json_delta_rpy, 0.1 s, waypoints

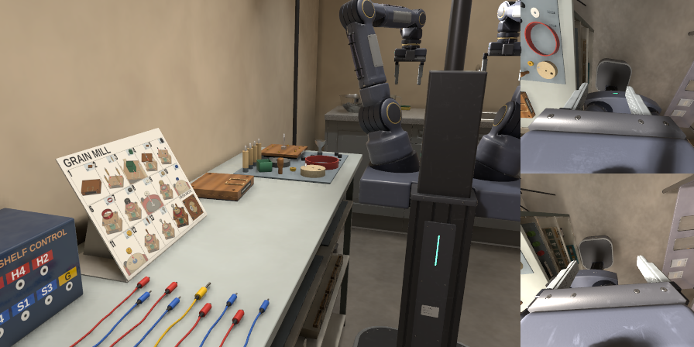R 403 -190 399, 0 0 -100, 0 -100 0, 110. L 354 132 378, 0 0 -100, 5 -100 0, 70. Base. Camera -1403 83 474, 90 33 -27, 35 -94 0

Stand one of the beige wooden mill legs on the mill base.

{"right": {"position": {"x": -0.3, "y": -0.4, "z": 0.1}, "rotation": {"roll": -0.1, "pitch": -0.1, "yaw": 0.0}}, "left": {"position": {"x": -19.4, "y": 76.1, "z": -23.1}, "rotation": {"roll": -0.1, "pitch": 0.1, "yaw": 3.5}, "grip": 0.35}, "base": {"forward": 0.1, "left": -0.2, "turn_left": 0.0}}
